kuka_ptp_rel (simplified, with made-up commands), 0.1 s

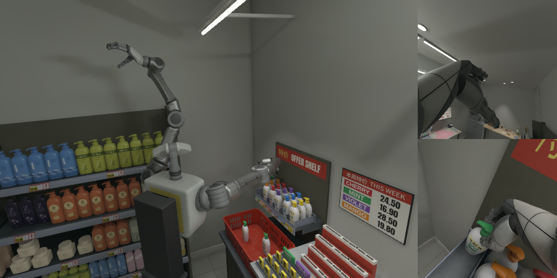R joints 83 34 -82 24 -95 42 -142, 931 -257 1055, 16 16 -97, 92 -38 9, 23, tips 15 31 133, 26 69 135, 7 70 136, -11 47 60. L joints 150 15 62 58 144 -56 70, 61 357 2043, -63 76 -17, 57 29 -77, 104, tips 9 10 133, 25 -112 135, 6 -113 135, -11 -113 131. Torso joints 800. Base. Camera -729 -760 1855, 81 54 -25, 54 -84 -7

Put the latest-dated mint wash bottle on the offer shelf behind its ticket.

R: PTP_REL {A1 0.06, A2 0.04, A3 0.00, A4 0.02, A5 0.02, A6 0.06, A7 -0.01}
R: GRIP(35.5)
R: SET_thumb({thumb_x 0.0, thumb_y -2.3, thumb_z 0.7})
R: SET_index({index_x -0.2, index_y 2.5, index_z 0.0})
R: SET_middle({middle_x 0.0, middle_y 1.5, middle_z 0.2})
R: SET_ring({ring_x 0.0, ring_y -1.0, ring_z 3.0})
